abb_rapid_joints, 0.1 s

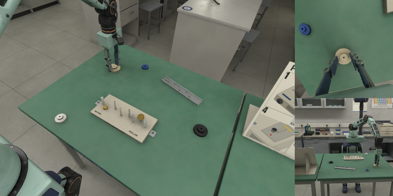R joints -27 62 -15 68 17 51 99, 623 198 30, 1 0 -100, -100 -1 -1, 47. Torso joints 383. Base. Camera 109 -293 564, 58 31 -75, 52 -85 5
MoveAbsJ [-26.7,61.7,-15.0,68.4,16.8,51.5,98.5], vmax, fine, tool0;
g_MoveTo 46.9;
Set_torso [383.4];
Set_base [0.0,0.0,0.0];

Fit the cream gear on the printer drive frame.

MoveAbsJ [-26.7,61.7,-14.9,68.7,16.9,51.2,98.4], vmax, fine, tool0;
g_MoveTo 6.9;
